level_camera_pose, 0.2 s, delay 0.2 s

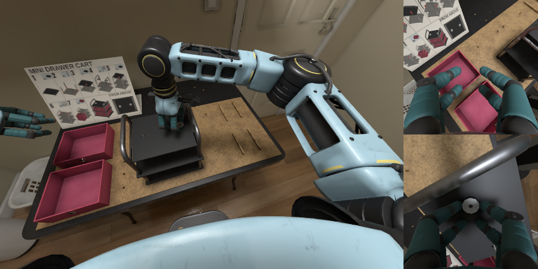R -95 362 300, 0 100 0, -15 0 -99, 28, tips 19 -22 131, 19 22 132, -19 17 129, -19 -16 130. L -479 313 258, 23 82 52, 91 0 -41, 30, tips 19 22 131, 19 -24 131, -19 -23 131, -19 22 131. Base. Camera 591, 0 82 58, 100 0 0
R476590325500600500485500401028t500500500i500500500m500500500r500500500 L380578314523582552591500459030t500500500i500500500m500500500r500500500 B500500500

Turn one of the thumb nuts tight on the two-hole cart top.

R478591321500600500578500437033t500496500i500503500m500506501r500493501 Lm500499500
